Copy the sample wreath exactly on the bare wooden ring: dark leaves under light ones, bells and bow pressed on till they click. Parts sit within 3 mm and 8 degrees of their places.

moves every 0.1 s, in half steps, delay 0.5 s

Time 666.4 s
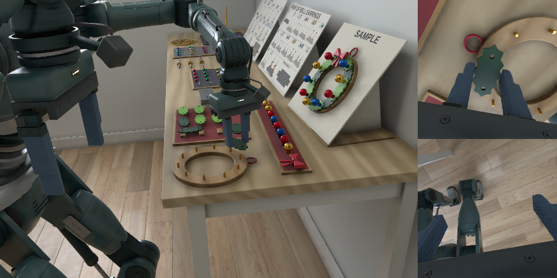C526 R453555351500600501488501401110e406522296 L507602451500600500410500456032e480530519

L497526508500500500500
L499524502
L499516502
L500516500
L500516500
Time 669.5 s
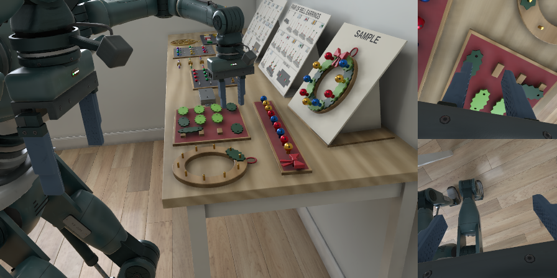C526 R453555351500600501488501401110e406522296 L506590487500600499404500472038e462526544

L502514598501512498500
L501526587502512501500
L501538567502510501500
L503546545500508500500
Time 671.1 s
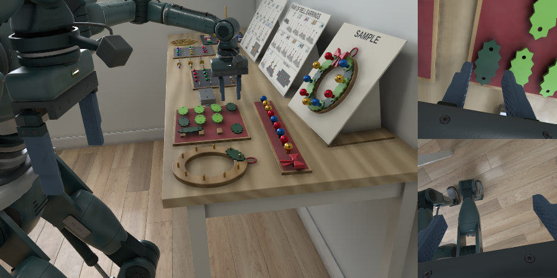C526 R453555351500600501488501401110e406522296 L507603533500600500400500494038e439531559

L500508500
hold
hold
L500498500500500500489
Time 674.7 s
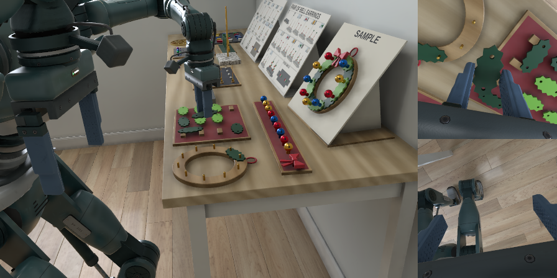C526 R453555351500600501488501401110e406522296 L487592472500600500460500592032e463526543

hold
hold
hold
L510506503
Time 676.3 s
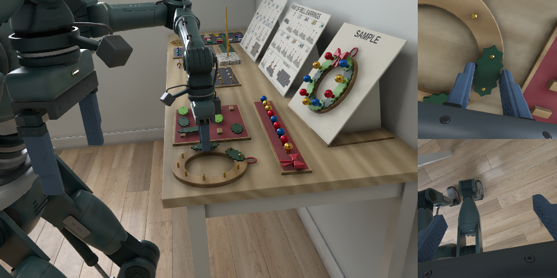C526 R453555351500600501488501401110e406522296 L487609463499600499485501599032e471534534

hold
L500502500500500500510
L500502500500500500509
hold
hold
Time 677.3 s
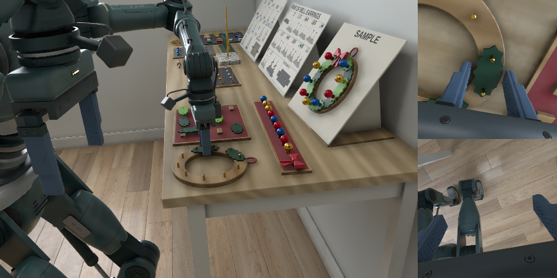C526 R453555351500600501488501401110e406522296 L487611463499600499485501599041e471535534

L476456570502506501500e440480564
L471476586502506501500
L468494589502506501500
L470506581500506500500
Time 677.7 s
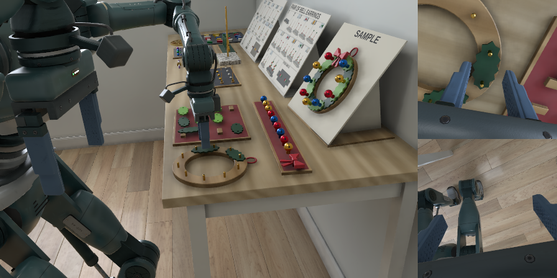C526 R453555351500600501488501401110e406522296 L486605464500600499485501599041e470532535

L477516566
L482524549502504501500
L489528530
L495526513
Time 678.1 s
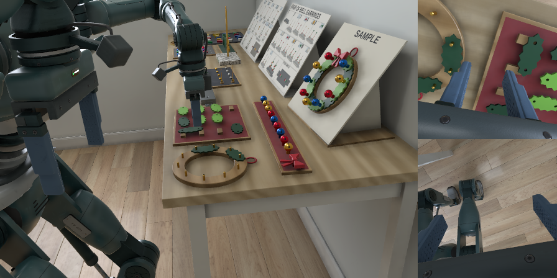C526 R453555351500600501488501401110e406522296 L481597479500600500490500599041e459528547

L499516504
hold
hold
hold
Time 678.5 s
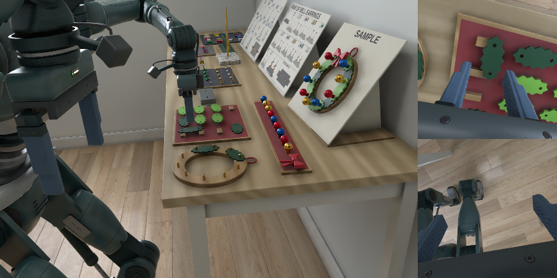C526 R453555351500600501488501401110e406522296 L476601492500600500493500600041e442530557

L500514500500488500497
L500530500500478500500
L500532500500484500500
L500524500
L498514499
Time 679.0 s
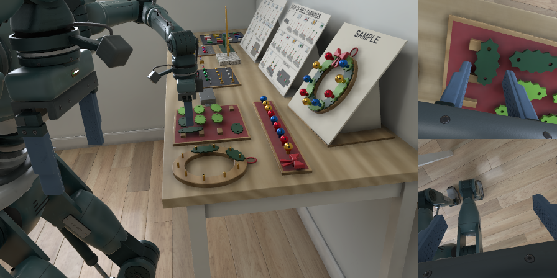C526 R453555351500600501488501401110e406522296 L476603493500600500493500600041e442531557

hold
hold
L500500500500500500489
hold
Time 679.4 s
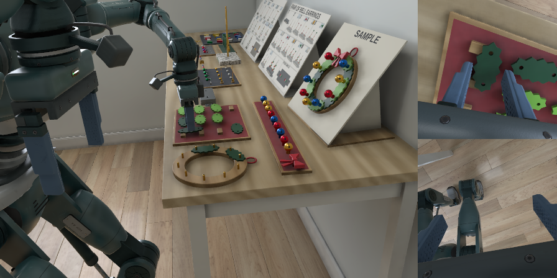C526 R453555351500600501488501401110e406522296 L476608493500600500483500598038e443532556

hold
hold
hold
L500500500500500500492
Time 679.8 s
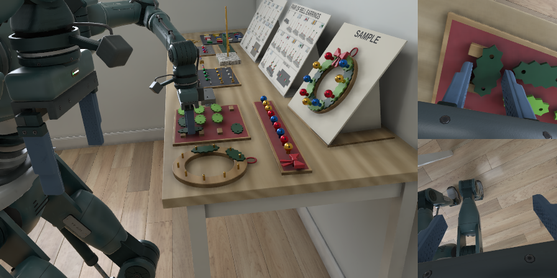C526 R453555351500600501488501401110e406522296 L476610493500600500483500599038e444533556

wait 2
L501476498500498500500
L501450496500492500500
L499436489500480500500
L496440479500468500500
Re502500501 L497448465500462500500e528480487
L497458452500460500500e544478476
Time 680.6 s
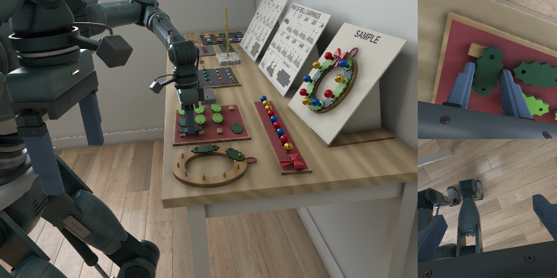C526 R453555351500600501488501401110e406522296 L476610493500600500483500599032e444533556

L494470442500460500500
L492480438500460500500
L493488434499460502500
L493494434499460502500
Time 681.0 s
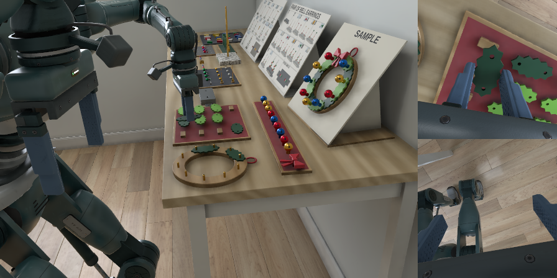C526 R453555351500600501488501401110e406522296 L476598490500600500470500595032e443530556

L493500434500460500500
L493500434498460499500
L495502432498460499500e554494438
L495506432499458502500e550492435
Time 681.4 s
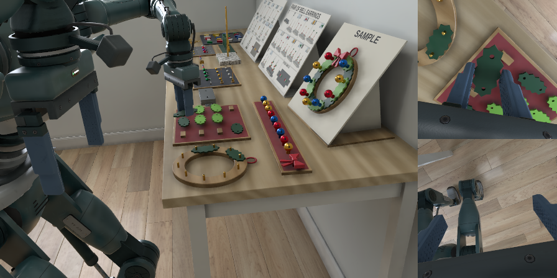C526 R453555351500600501488501401110e406522296 L475591479500600500444500583032e454527550

L493512434499460502500e546502434
L492520438498460499500
L495530448498462499500
L496540459500464500500
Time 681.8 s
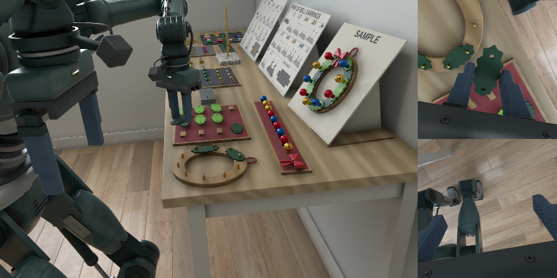C526 R453555351500600501488501401110e406522296 L473590463500600500420500560032e470526536

L497540475500472500500
L499534489498482499500
L500520497498490499500
hold
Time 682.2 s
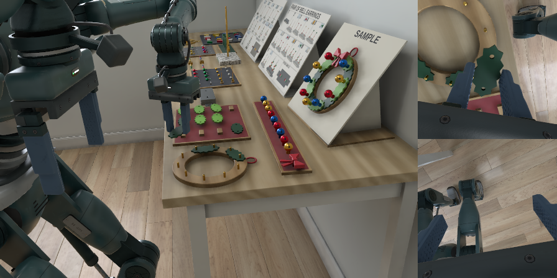C526 R453555351500600501488501401110e406522296 L472594450500600500406500534032e478527522

hold
hold
L501504511
L504512521
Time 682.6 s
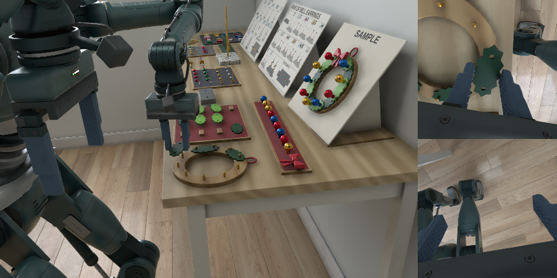C526 R453555351500600501488501401110e406522296 L471601445499600500402499518032e480531518

L504522518
L501528508
L500524503502500501500
L500516500
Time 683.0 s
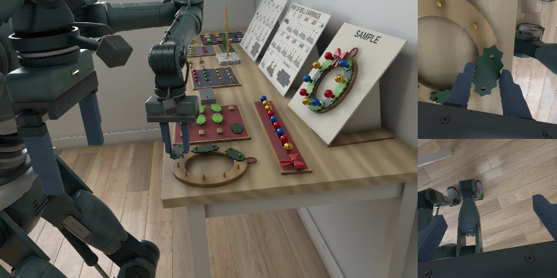C526 R453555351500600501488501401110e406522296 L471602445500600499401500516032e480532518

L500514500
L500518500
L500516500
L500512500
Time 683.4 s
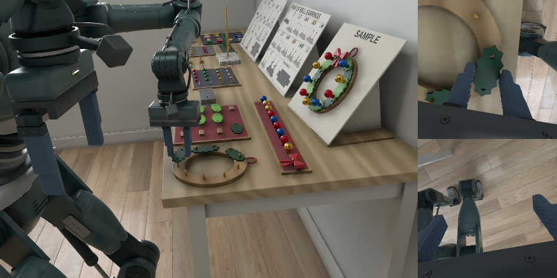C526 R453555351500600501488501401110e406522296 L472606448499600500401499516032e479534521

hold
hold
hold
L500502500500500500510
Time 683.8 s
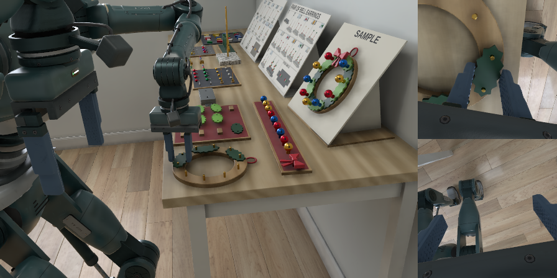C526 R453555351500600501488501401110e406522296 L472610448499600500401499516032e479536521

L500502500500500500509
hold
hold
L500486500
L502462501e500472503
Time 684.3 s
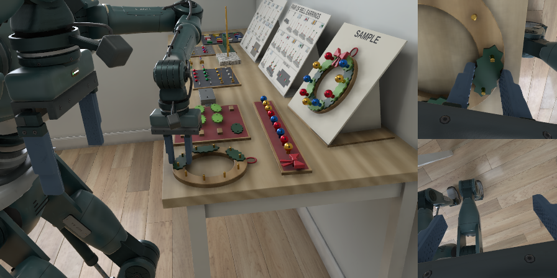C526 R453555351500600501488501401110e406522296 L472611448499600500401499516032e479537521

L507440508500498500500
L515424519500494500500
L530424539500492500500
L547438560500492500500
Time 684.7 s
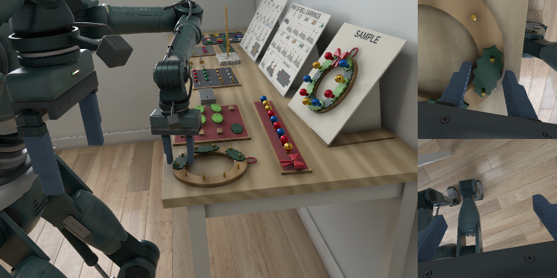C526 R453555351500600501488501401110e406522296 L472611448499600500401499516041e479537521

L559460574500492500500
L566480582500492500500
L569494584500492500500
L570500585500492500500
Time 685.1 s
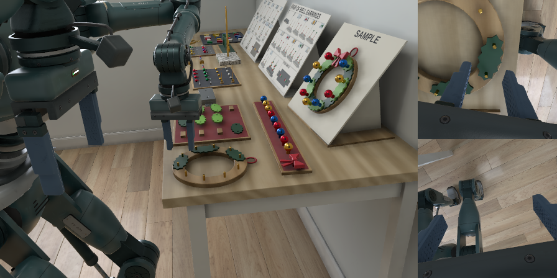C526 R453555351500600501488501401110e406522296 L473600450499600500401499514041e478530524

L569502587501492498500e462498536
L568506586501492498500e469496527
L564516578501492498500
L555532569500492500500
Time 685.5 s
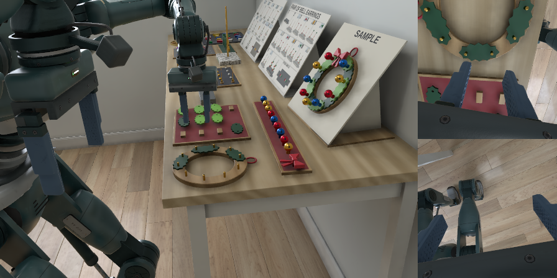C526 R453555351500600501488501401110e406522296 L486590467499600499400499508041e466526540

L542546553501494498500
L527554534501494498500
L513550515
L506540505
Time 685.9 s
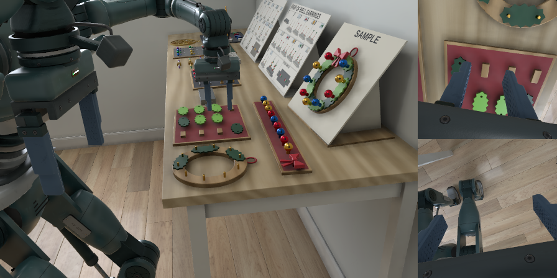C526 R453555351500600501488501401110e406522296 L499591483500600499400500503041e460526546

L502526501500498500500
hold
hold
hold
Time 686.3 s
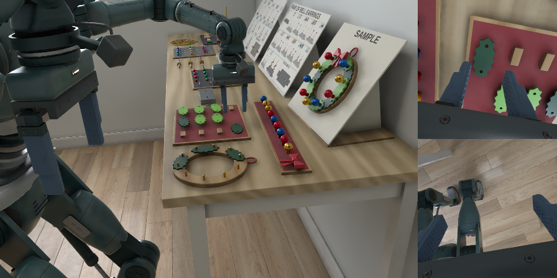C526 R453555351500600501488501401110e406522296 L508599494500600500400500498041e458529547

hold
L500516500
L500530500
L500532500
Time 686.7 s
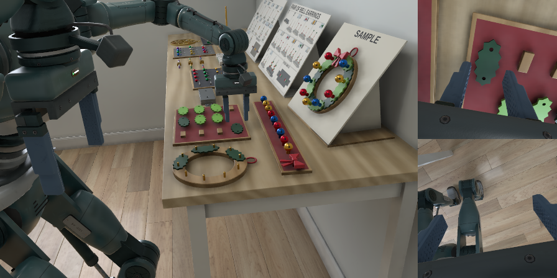C526 R453555351500600501488501401110e406522296 L509605495500600500400500496041e459532547

L502524501
L500514500
L500506500
hold
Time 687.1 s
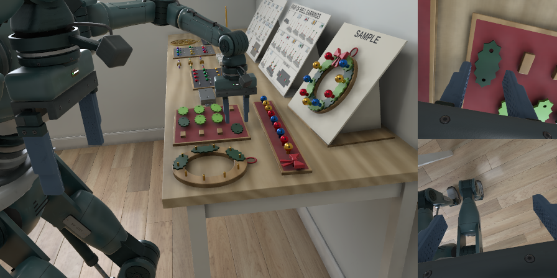C526 R453555351500600501488501401110e406522296 L509608495500600499400500496041e459533546

L500500500501500498486
hold
hold
hold
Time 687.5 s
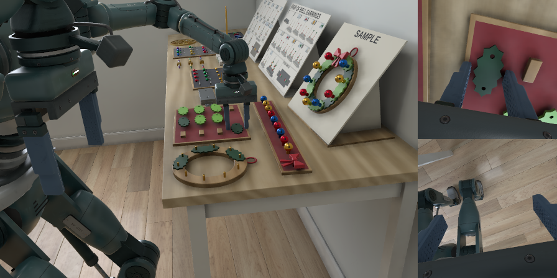C526 R453555351500600501488501401110e406522296 L509612495500600500400500496041e459534546

hold
L500502500500500500492
hold
L500500500
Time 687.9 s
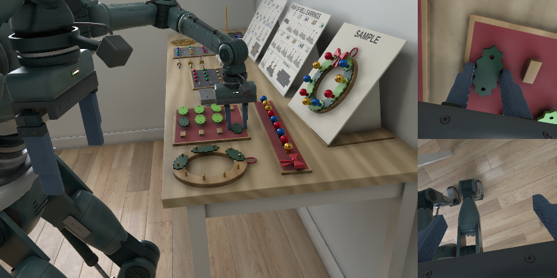C526 R453555351500600501488501401110e406522296 L509612495500600500400500496032e459534546

hold
L500496500
L500476500
L500450497500496500500e496476505
L495428486500484500500
L488420470499472502500
L478428447499466502500
L472444425502464501500
L466468410502462501500
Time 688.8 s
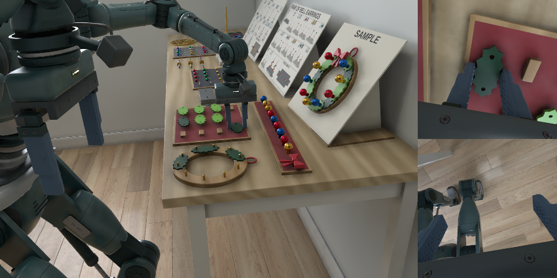C526 R453555351500600501488501401110e406522296 L509610495500600500400500496032e459533546

L464486403500462500500e544490456
L462496402499462502500e549488444
L462498399499462502500
L462500399500462500500
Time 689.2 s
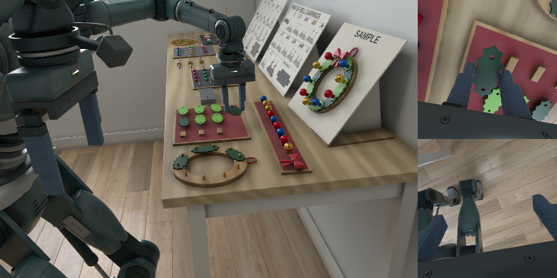C526 R453555351500600501488501401110e406522296 L507595489500600500402500479032e460528546

L461500401498462499500
L461504401498462499500
L462506402497462500500e538496418
L466514407499462502500e534502417
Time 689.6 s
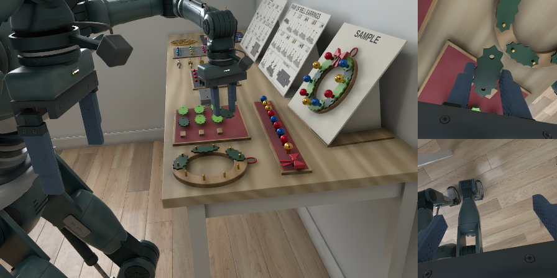C526 R453555351500600501488501401110e406521296 L499590469500600501411500454032e469525536

L470522418500466500500e527512423
L477534439498472499500e518518441
L484544459498476499500e511524460
L493540479497482500500
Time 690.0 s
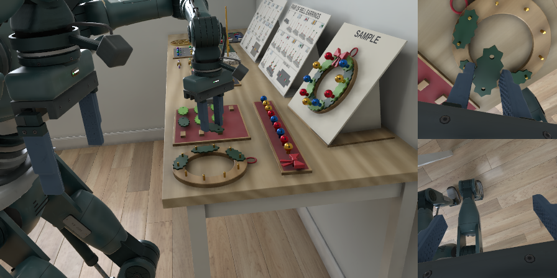C526 R453555351500600501488501401110e406522296 L491590448500600501427500431032e479525521

L496532492499490502500
L500516497500496500500
L500506500
hold
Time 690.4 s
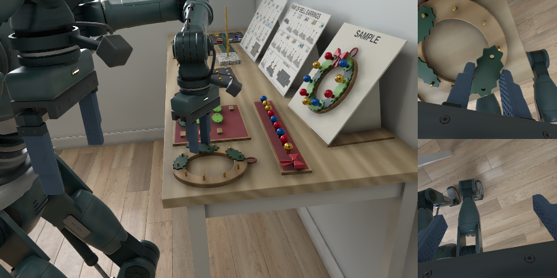C526 R453555351500600501488501401110e406522296 L485595431499600501446500416032e485527505

hold
L500500500
L499502502
L492506504
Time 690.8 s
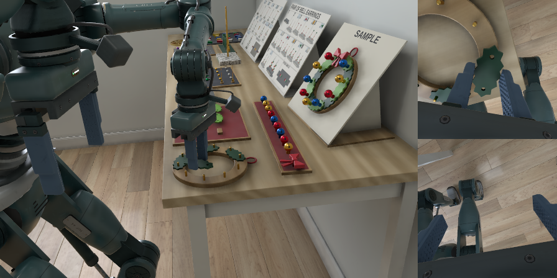C526 R453555351500600501488501401110e406522296 L484602428499600500454499411032e486531502

L484512508
L487522507
L492528504
L499524502
L500516500
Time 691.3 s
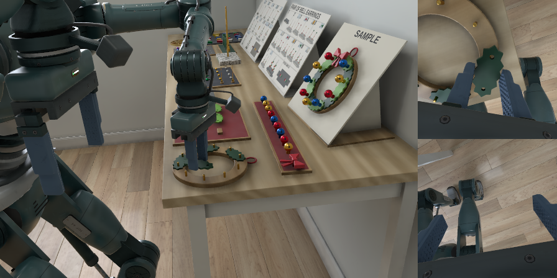C526 R453555351500600501488501401110e406522296 L484602429499600500454500411032e486531502

L500514500
L500518500
L500518500
L500512500
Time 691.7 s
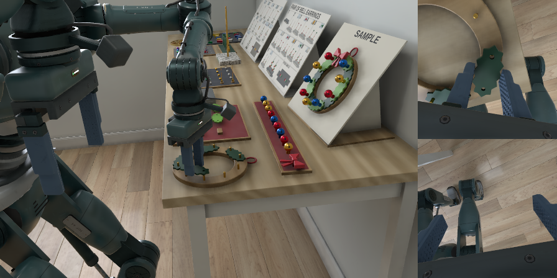C526 R453555351500600501488501401110e406522296 L481607430499600500454500411032e485533502

L500506500
hold
hold
L500502500500500500510
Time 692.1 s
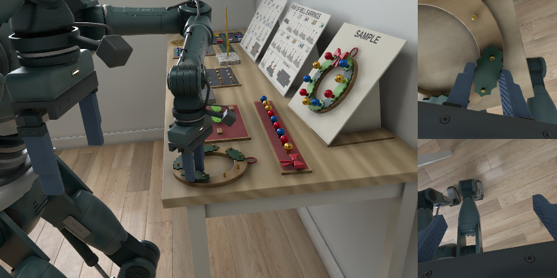C526 R453555351500600501488501401110e406522296 L481610430499600500454500411032e485536502

L500502500500500500509
hold
hold
L500486500
L499464502500504500500
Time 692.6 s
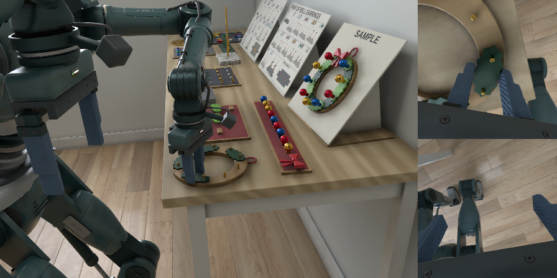C526 R453555351500600501488501401110e406522296 L481611430499600500454500411032e485536502

L500440510500510500500e499460514
L500426523500518500500
L498426544500524500500
L496438570500528500500
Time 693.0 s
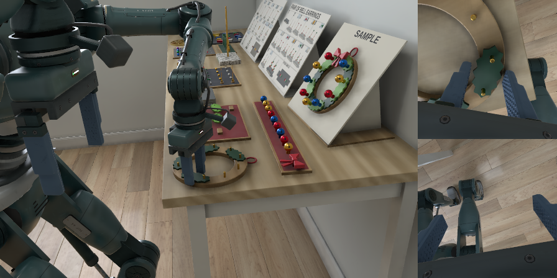C526 R453555351500600501488501401110e406522296 L481611430499600500454500411041e485536502

L495458590500530500500
L494480602502530501500
L495492608502530501500e442492604
L495498608502530501500e434496598
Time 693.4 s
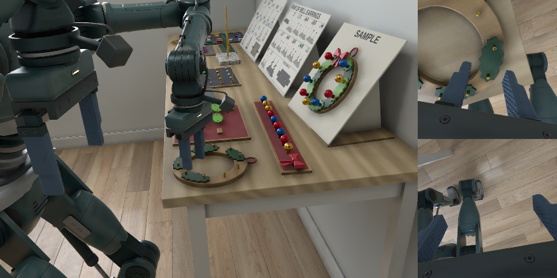C526 R453555351500600501488501401110e406522296 L481600432499600500448500415041e485530505

L493500606502530501500e424502598
L492502608502530501500e415508589
L490502607500530500500e406510581
L486500606500530500500
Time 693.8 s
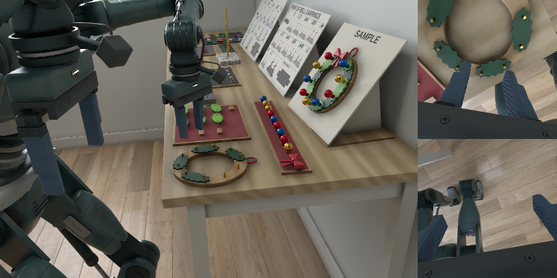C526 R453555351500600501488501401110e406522296 L480591449500600500431500428041e478525524

L482500605501530498500
L476502603503530500500
L473510596502528501500
L473524583502526501500
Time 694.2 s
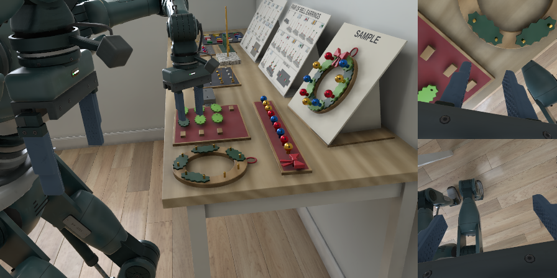C526 R453555351500600501488501401110e406522296 L479590472499600500417499444041e462525544

L479540562500524500500
L486550537500520500500
L492548519502514501500
L497538508503510500500
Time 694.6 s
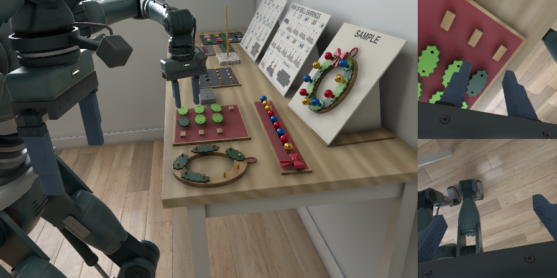C526 R453555351500600501488501401110e406522296 L475590494500600500407500464041e438528559

L500524500501506498500
L501510498
hold
hold
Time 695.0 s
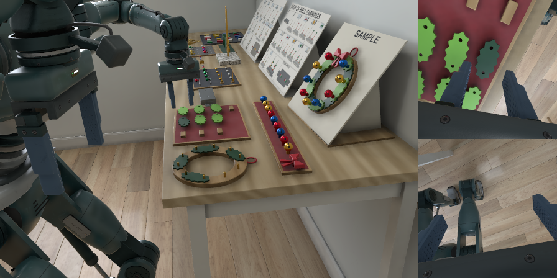C526 R453555351500600501488501401110e406522296 L470599508500600499402500482041e422531563

L500514500
L500528500
L500532500
L500524500
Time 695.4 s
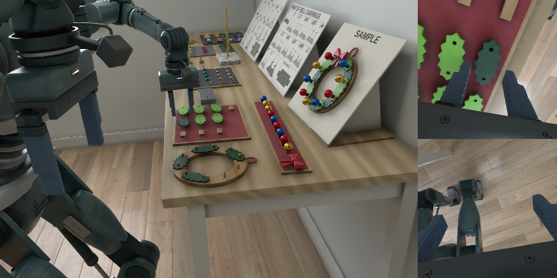C526 R453555351500600501488501401110e406522296 L470603508500600500401500485041e422532563

L500514500
L500506500
hold
hold
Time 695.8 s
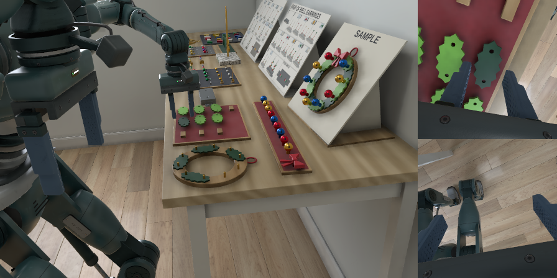C526 R453555351500600501488501401110e406522296 L470607508500600500401500485041e424532563

L500500500500500500486
hold
hold
hold
